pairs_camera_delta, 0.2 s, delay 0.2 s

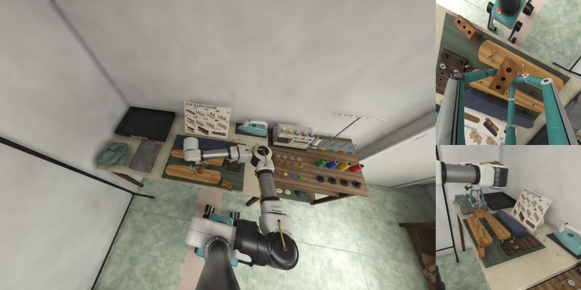R -133 150 1029, 4 50 86, -97 -18 15, 27, tips 0 -35 199, 5 12 195, -3 12 195. Base. Camera 1993, 0 -49 -87

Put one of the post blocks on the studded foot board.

position x=-73 y=+3 z=+32 rotation rx=-0.1 ry=-1.7 rz=-3.1 grip=-15 thumb thumb_x=+0 thumb_y=+31 thumb_z=-9 index index_x=-17 index_y=-20 index_z=-10 middle middle_x=+16 middle_y=-19 middle_z=-10 | base forward=+0 left=+0 turn_left=+0.0
